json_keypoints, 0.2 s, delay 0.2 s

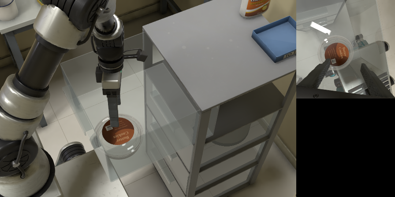R 322 137 186, -11 -22 -97, -44 -86 25, 87. Camera 87 -554 1269, 26 52 -81, 89 -46 -1
{"arm": {"points": [334.9, 164.2, 302.1, 345.5, 183.6, 172.6, 298.5, 91.4, 199.0]}}

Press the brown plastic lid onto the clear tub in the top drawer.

{"arm": {"points": [346.0, 189.9, 360.6, 344.7, 186.1, 221.6, 290.6, 80.0, 295.9]}}
